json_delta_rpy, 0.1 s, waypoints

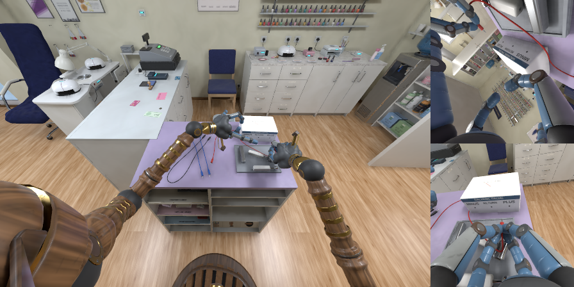R 716 -209 89, 83 24 -51, -23 -67 -70, 2, tips 0 -9 177, 9 0 179, 1 13 179, -14 -2 179. L 785 -15 164, 58 -77 -26, -16 21 -97, 21, tips 0 20 163, 146 0 157, 0 -20 163, -146 0 157. Base. Camera 115 13 702, 68 12 -72, 17 -98 0

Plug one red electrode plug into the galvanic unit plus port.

{"right": {"position": {"x": 47.0, "y": -1.8, "z": -44.0}, "rotation": {"roll": -7.5, "pitch": -1.2, "yaw": -3.7}, "grip": 0.00, "thumb": {"thumb_x": 0.0, "thumb_y": 7.1, "thumb_z": -3.7}, "index": {"index_x": -15.7, "index_y": 0.3, "index_z": -9.3}, "middle": {"middle_x": -0.9, "middle_y": -14.9, "middle_z": -8.4}, "ring": {"ring_x": 16.5, "ring_y": 1.5, "ring_z": -9.4}}, "left": {"rotation": {"roll": 0.0, "pitch": 0.0, "yaw": 0.1}, "grip": 0.10, "thumb": {"thumb_x": 0.0, "thumb_y": 0.2, "thumb_z": 0.1}, "index": {"index_x": -0.2, "index_y": 0.0, "index_z": -0.2}, "middle": {"middle_x": 0.0, "middle_y": 0.6, "middle_z": 0.4}, "ring": {"ring_x": -0.1, "ring_y": 0.0, "ring_z": -0.1}}, "base": {"forward": 0.2, "left": 0.4, "turn_left": 0.0}}
